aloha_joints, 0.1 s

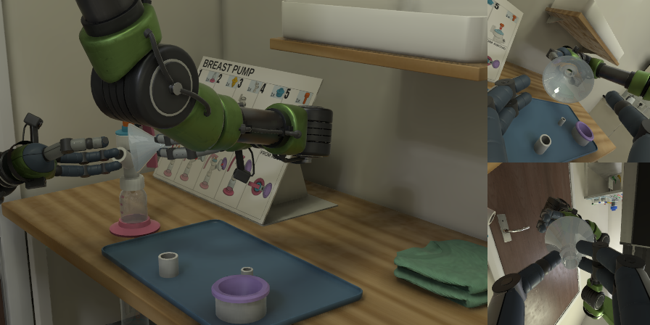R joints 4 18 57 84 -94 161, 462 -44 1012, -66 75 -12, -75 -66 0, 17, tips 0 -17 145, 12 17 146, -12 17 147. L joints 3 -16 78 112 -100 -7, 395 29 1001, 66 -74 12, -69 -53 50, 91, tips 0 54 145, 12 -54 146, -12 -53 146. Torso joints 763. Base. Camera -460 -938 1334, 75 60 -27, 62 -79 -2
[0.056, -0.284, 1.364, 1.951, -1.752, -0.120, 0.72, 0.000, 0.054, 0.145, 0.012, -0.054, 0.146, -0.012, -0.053, 0.146, 0.076, 0.318, 1.001, 1.457, -1.640, 2.806, 0.14, 0.000, -0.017, 0.145, 0.012, 0.017, 0.146, -0.012, 0.017, 0.147, 0.763, 0.000, 0.000, 0.000]

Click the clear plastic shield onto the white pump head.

[0.033, -0.273, 1.351, 1.966, -1.738, -0.133, 0.72, 0.000, 0.055, 0.145, 0.012, -0.054, 0.146, -0.012, -0.054, 0.146, 0.076, 0.319, 1.001, 1.457, -1.639, 2.805, 0.02, 0.000, -0.006, 0.141, 0.012, 0.008, 0.143, -0.012, 0.007, 0.143, 0.763, 0.000, 0.000, 0.000]
